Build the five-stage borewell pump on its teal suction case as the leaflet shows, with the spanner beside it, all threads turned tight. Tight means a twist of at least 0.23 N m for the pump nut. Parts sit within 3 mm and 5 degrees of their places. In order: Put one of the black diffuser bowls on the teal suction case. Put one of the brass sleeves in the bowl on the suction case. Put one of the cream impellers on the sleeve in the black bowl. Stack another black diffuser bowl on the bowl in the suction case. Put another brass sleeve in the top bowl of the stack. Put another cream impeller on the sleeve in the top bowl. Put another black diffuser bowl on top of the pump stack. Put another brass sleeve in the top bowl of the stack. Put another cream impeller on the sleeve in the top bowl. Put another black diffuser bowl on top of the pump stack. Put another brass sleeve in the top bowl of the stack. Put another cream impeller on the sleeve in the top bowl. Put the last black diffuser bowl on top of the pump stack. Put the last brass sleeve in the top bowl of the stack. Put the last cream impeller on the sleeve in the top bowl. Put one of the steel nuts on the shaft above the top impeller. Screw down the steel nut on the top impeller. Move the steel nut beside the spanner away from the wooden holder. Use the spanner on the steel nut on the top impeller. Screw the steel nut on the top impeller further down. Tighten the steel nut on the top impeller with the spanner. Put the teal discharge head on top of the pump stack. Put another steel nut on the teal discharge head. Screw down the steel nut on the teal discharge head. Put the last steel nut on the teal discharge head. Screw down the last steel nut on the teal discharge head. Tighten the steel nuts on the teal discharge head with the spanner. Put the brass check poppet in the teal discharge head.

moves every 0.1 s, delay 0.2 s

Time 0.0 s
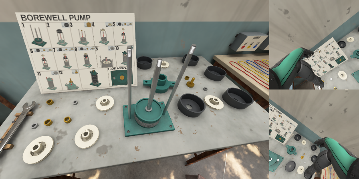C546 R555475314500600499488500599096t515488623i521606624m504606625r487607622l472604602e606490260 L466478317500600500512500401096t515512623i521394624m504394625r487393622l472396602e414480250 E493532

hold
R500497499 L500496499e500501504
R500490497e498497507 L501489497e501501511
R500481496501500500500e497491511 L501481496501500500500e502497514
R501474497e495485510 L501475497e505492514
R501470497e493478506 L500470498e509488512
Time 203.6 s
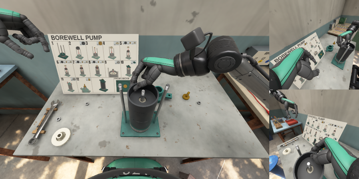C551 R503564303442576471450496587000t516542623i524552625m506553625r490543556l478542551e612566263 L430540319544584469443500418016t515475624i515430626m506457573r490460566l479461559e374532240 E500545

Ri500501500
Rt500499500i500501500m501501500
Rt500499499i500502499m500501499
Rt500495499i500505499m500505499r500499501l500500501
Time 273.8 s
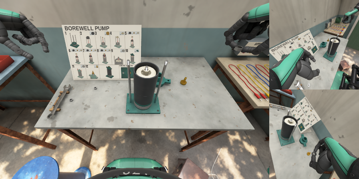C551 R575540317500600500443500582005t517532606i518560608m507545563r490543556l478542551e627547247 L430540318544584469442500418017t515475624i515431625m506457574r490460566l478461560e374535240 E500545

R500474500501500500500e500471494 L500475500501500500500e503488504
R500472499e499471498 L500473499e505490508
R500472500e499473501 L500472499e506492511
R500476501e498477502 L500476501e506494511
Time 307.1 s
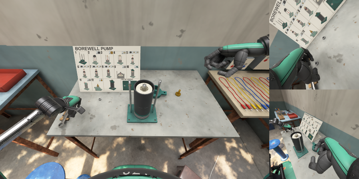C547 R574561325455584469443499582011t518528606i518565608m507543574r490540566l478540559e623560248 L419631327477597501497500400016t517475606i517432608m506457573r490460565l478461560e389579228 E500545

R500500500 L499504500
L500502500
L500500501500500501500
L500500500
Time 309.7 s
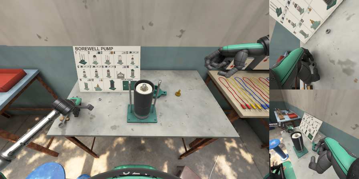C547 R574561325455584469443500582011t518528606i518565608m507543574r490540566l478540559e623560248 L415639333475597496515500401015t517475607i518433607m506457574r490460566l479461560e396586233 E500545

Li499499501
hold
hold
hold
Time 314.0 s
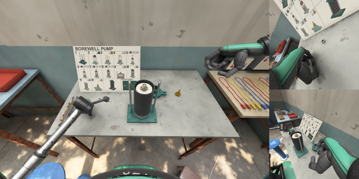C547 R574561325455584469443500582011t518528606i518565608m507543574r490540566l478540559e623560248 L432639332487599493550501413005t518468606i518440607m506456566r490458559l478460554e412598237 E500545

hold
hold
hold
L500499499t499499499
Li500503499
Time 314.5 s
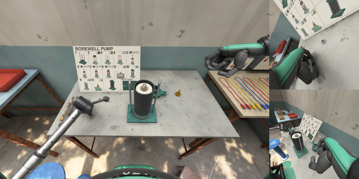C547 R574561325455584469443500582011t518528606i518565608m507543574r490540566l478540559e623560248 L432639331487599493550500413005t518468606i518440608m506456565r490458558l479459553e412598237 E500545

Lt500499500i500501500
L499500500t500501500i500499500
Lt500502500
Lt500502500i500498500
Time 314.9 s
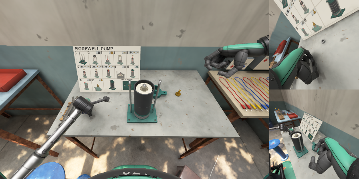C547 R574561325455584469443500582011t518528606i518565608m507543574r490540566l478540559e623560248 L432639331487599493550500413006t517468607i518439608m506456565r490458558l479459553e412598237 E500545

Lt500503500i500497500
Lt500505500i499493499m500500501r500500501l500500501
Li499493500m500501505r500501504l500501504
Li499496500m500500506r500501505
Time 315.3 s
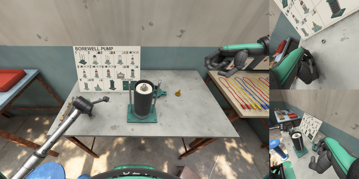C547 R574561325455584469443500582011t518528606i518565608m507543574r490540566l478540559e623560248 L432639331487599493550500413010t517471606i518436608m506456565r490458558l479459553e412598237 E500545

Lm500500506r500501505
Lm500500504r500501503l500500502
Lr500500502
Lr500500501
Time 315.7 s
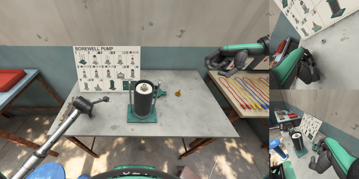C547 R574561325455584469443500582011t518528606i518565608m507543574r490540566l478540559e623560248 L432639331487599493550500413016t517475606i517431608m506456572r490459564l478460557e412598237 E500545

Lm500500501r500500501l500501501
hold
L500498500
L500490500l501500501
L496481498500499500500
L484479490501497500500
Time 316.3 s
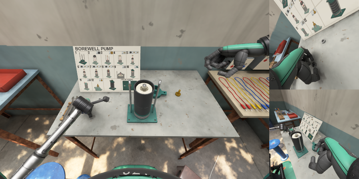C547 R574561325455584469443500582011t518528606i518565608m507543574r490540566l478540559e623560248 L432638331487599492550500413016t517475607i517431608m506457574r490460566l478461559e412598237 E500545

L470483480501495499500
L458486473501493499500
L452488469501492499500
L451488468501492499500
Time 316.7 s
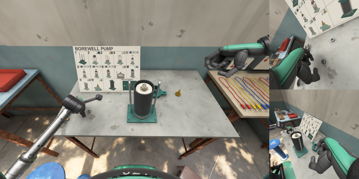C547 R574561325455584469443500582011t518528606i518565608m507543574r490540566l478540559e623560248 L421630324488599493555501417016t517475607i517431608m506457574r490460566l479461560e405594229 E500545

L451488468501492499500
L451485470501490499500
L453482473502488499500
L465478484502484499500e498494488
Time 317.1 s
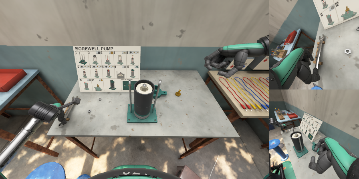C547 R574561325455584469443500582011t518528606i518565608m507543574r490540566l478540559e623560248 L402625311491599494565501424016t517475607i517431608m506457574r490460566l479461560e399586213 E500545

L481478497501482500500
L499487516501481501500
L512499528501481501500
L516507529501481501500
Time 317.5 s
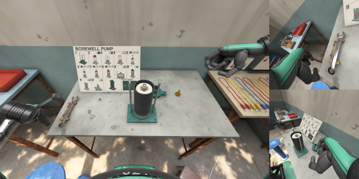C547 R574561325455584469443500582011t518528606i518565608m507543574r490540566l478540559e623560249 L392617308493600495579502438016t517475607i517431608m506457574r490460566l479461560e398585211 E500545

L513510522502480501500
L511513518503480501500
L511515518504480501500
L512518520504480501500
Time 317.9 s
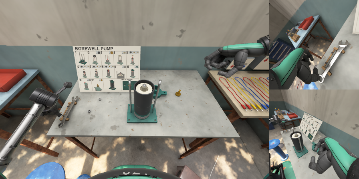C547 R574561325455584469443500582011t518528606i518565608m507543574r490540566l478540559e623560248 L398621319493600496594505466016t517475607i517431608m506457574r490460566l479461560e405594231 E500545

L512519521504481501500
L510517518503484500500
L508513513502489500500
L505508508501493500500
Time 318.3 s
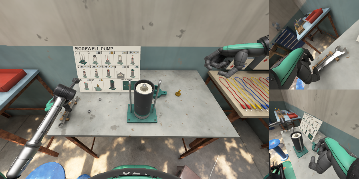C547 R574561325455584469443500582011t518528606i518565608m507543574r490540566l478540559e623560248 L402628326493600499599507490016t517475607i517431608m506457574r490460566l479461560e412598240 E500545

L502505504501496500500
L501503502501498500500
hold
hold
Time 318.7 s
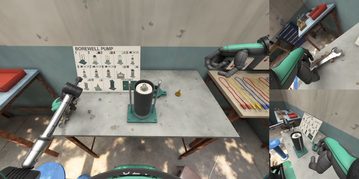C547 R574561325455584469443500582011t518528606i518565608m507543574r490540566l478540559e623560248 L404631330494600500600506499016t517475607i517431608m506457574r490460566l479461560e418599246 E500545

hold
L503502506500499503500
L505504511500498505500
L506506514500498506500e506497517
L504507511500498506500
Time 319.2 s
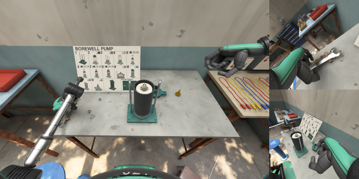C547 R574561325455584469443500582011t518528606i518565608m507543574r490540566l478540559e623560248 L404632331491600500600509501016t517475607i517431608m506457574r490460566l479461560e419599247 E500545

L500508505
L497508499
L497505498500500500500
hold
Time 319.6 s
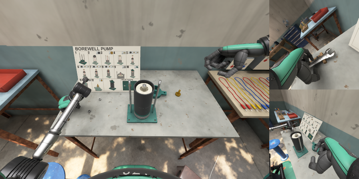C547 R574561325455584469443500582011t518528606i518565608m507543574r490540566l478540559e623560248 L405635335485599500599515503016t517475607i517431608m506457574r490460566l479461560e421598251 E500545

L500500500
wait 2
L499502499
L498504498
L497504498
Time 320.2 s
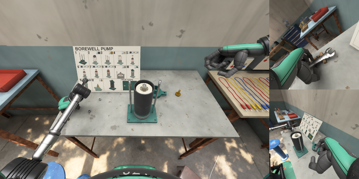C547 R574561325455584469443500582011t518528606i518565608m507543574r490540566l478540559e623560248 L405636334485599500599515503016t517475607i517431608m506457574r490460566l479461560e420599251 E500545

L497504498
L497504498
L498504498
L498504498
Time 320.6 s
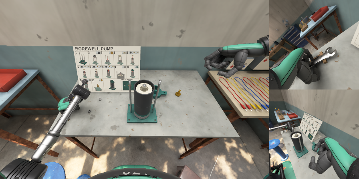C547 R574561325455584469443500582011t518528606i518565608m507543574r490540566l478540559e623560248 L404638334485599500599515503016t517475607i517431608m506457574r490460566l479461560e420599250 E500545

L497504498
L500499500
Lt499501501
hold
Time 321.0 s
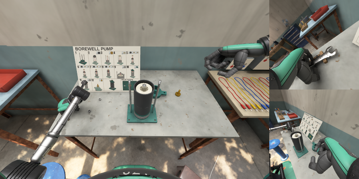C547 R574561325455584469443500582011t518528606i518565608m507543574r490540566l478540559e623560248 L403639333485599500599515503016t518475606i517431608m506457574r490460566l479461560e420599250 E500545

hold
hold
hold
L500499500500500498500
L500499500500500495500
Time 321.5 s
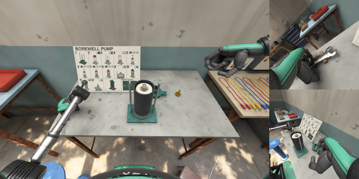C547 R574561325455584469443500582011t518528606i518565608m507543574r490540566l478540559e623560248 L403638333485599500599515503017t517476607i517431608m506457574r490460566l479461560e420599250 E500545

L500498500500500494500
L500498499500500494500
L501498499
hold
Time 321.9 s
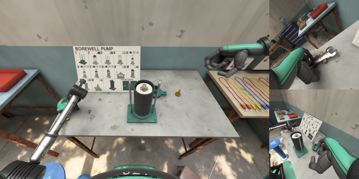C547 R574561325455584469443500582011t518528606i518565608m507543574r490540566l478540559e623560248 L404638333492600500600508503017t517476607i517431608m506457574r490460566l479461560e420599249 E500545

hold
hold
Lt501494499i501505500
Lt501490499i501508500
Lt500497499i500502499m500500499r500500499l500500499
